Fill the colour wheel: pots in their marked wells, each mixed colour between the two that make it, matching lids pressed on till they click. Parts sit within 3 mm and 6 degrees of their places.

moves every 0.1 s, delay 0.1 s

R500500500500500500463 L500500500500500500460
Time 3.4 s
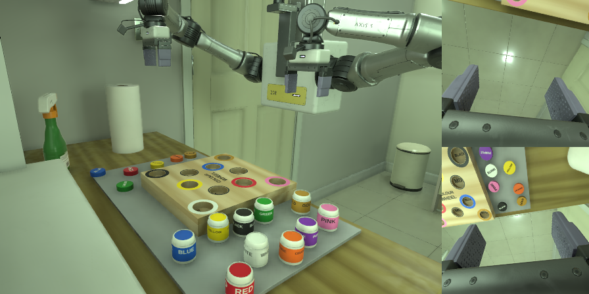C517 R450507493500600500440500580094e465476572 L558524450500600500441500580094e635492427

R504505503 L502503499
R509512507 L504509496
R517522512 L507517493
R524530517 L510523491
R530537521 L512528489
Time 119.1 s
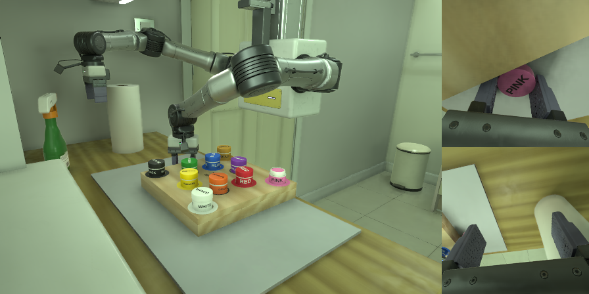C517 R395536500500600500441500581093e427485575 L470590479500600500400500504045e521508425

L502465499
L506456495500501500500
L517455487500505500500e524470485
L529462478500508499500e534472479
L540473471500511499500
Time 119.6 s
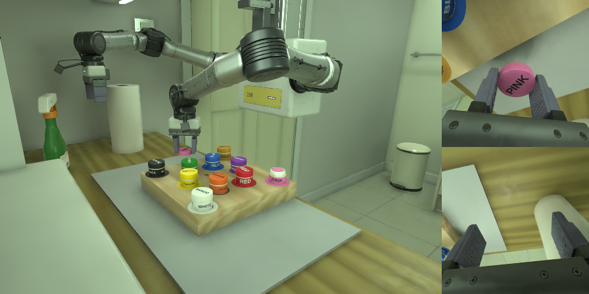C517 R395536500500600500441500581093e427486575 L473573477499600500400499507045e527498422

L545483468500512499500
L547492466500513500500
L547497465500514500500
L548501465500514499500e558503477
L548502465500513499500e560503482
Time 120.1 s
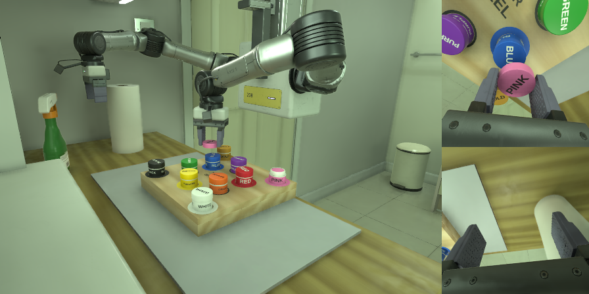C517 R395536500500600500441500581093e427486575 L496564462499600500404499528045e553493408

L547503465499513500500
L547504466499513500500
L548505466500514499500
L547505466500513499500
L543504467500512499500
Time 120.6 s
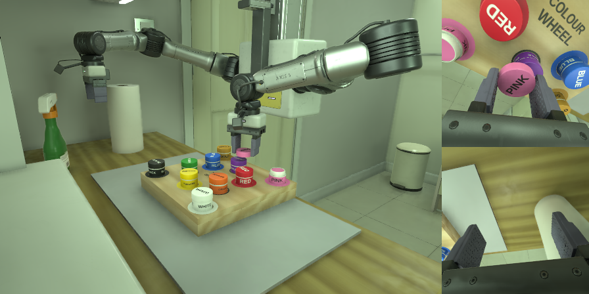C517 R395536500500600500441500581093e427486575 L521566445499600500413499550045e587498402

L539503471499511500500
L530503478499509500500
L522503484500506499500
L511501491500503499500
hold
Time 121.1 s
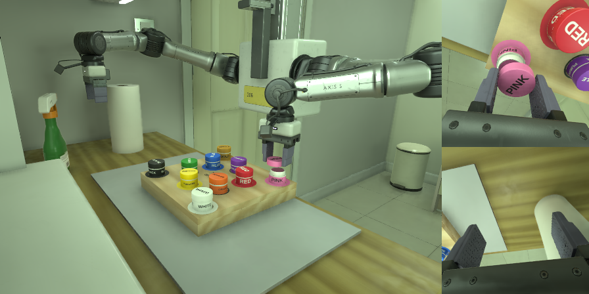C517 R395536500500600500441500581093e427486575 L539567433500600500424500565045e615507406

hold
hold
L500506501
L499511501
L499515501
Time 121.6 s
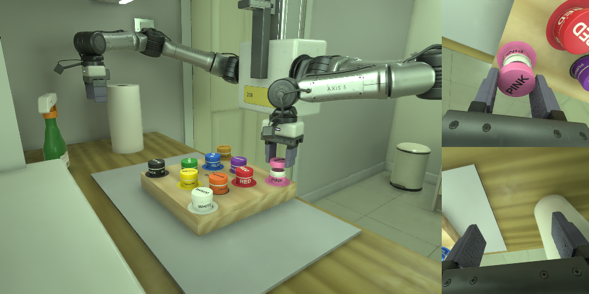C517 R395536500500600500441500581093e427486575 L540568432500600500424500565045e616508407

L499515500
L500515500
L500513500
L500513500
L500514500
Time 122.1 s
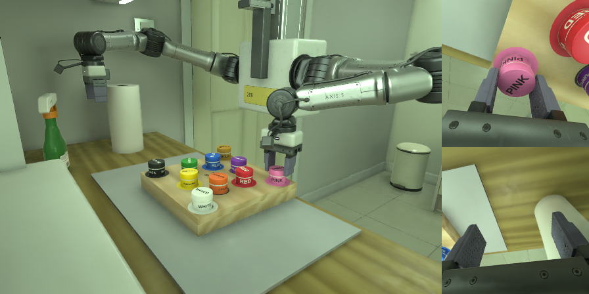C517 R395536500500600500441500581093e427485575 L540573432500600500424500565045e615509406

L500509500
L500504500500500500511
L500503500
hold
L500502500
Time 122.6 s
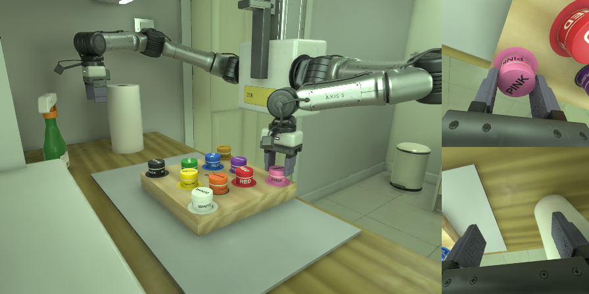C517 R395536500500600500441500581093e427486575 L540574432499600500424500565048e615509406

L500498500
L501489500
L499479500500500500460
L491471497500500500460
L481470493500500500460
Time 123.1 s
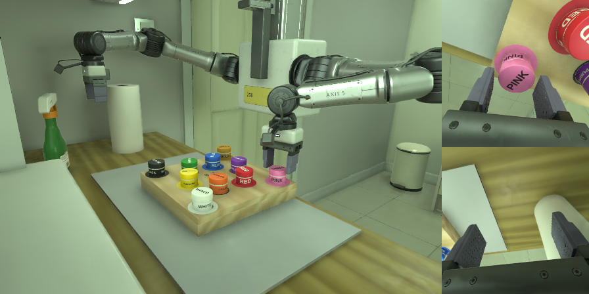C517 R395536500500600500441500581093e427486575 L540570432500600500424500565056e616509407

L465480487
L452493483
L445502482500500500465e444484493
L444505481500500500500
L449505482
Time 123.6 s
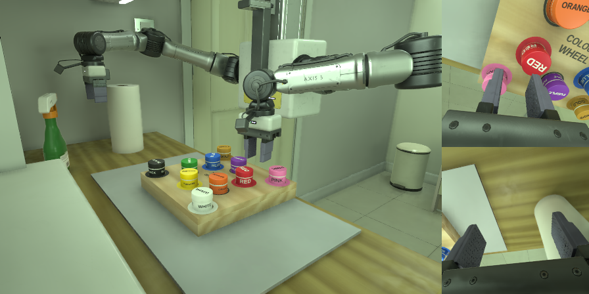C517 R395536500500600500441500581093e427486575 L521562425500600500424500565030e599502403

L455505484
L464504488
L474503491
L487501495
L496501498
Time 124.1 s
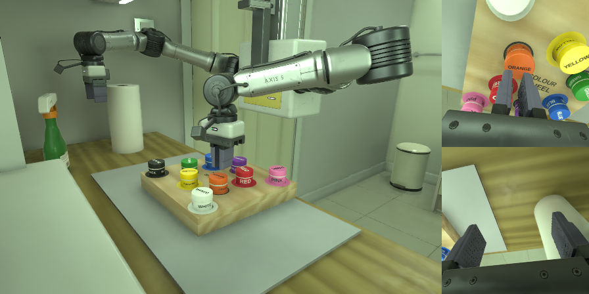C517 R395536500500600500441500581093e427486575 L501564417500600500424500565013e579500402

hold
hold
L500500500
hold
L500505499
L500514500e497502500
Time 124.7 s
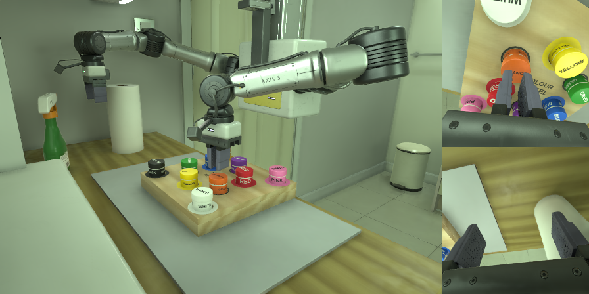C517 R395536500500600500441500581093e427486575 L500564417500600500424500565013e578500402

L500519500
L500517500
L500513500
L500511500
L501513500
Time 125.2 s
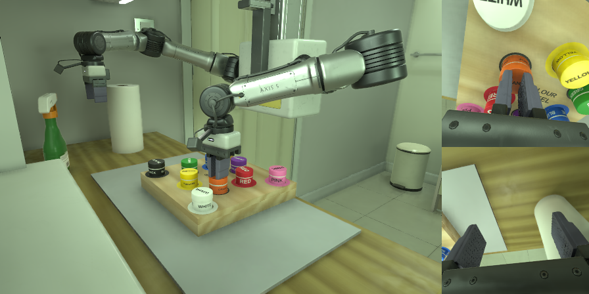C517 R395536500500600500441500581093e427486575 L499570416500600500424500565013e577502402

L501515500
L501516501
hold
L501512500
L501507500
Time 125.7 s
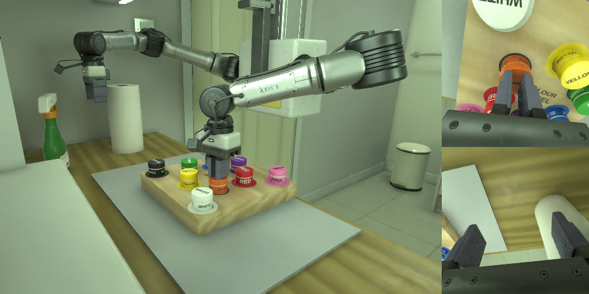C517 R395536500500600500441500581093e427486575 L499571416500600500424500565013e577502402

L501498500
L502488499
L505475493500500500540
L511463484500500500540e518484501
L515459478500500500540
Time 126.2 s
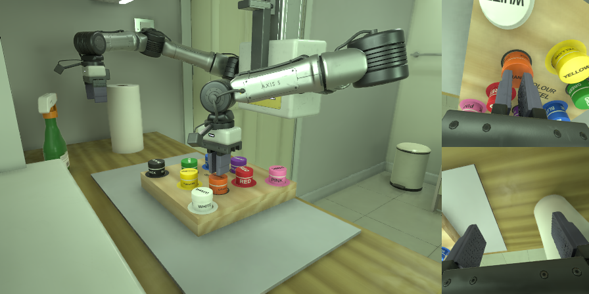C517 R395536500500600500441500581093e427486575 L500566416500600500424500565013e579501402

L517461475500500500540
L516468477500500500540
L512475482500500500540
L508484489500500500540
L503494495500500500540
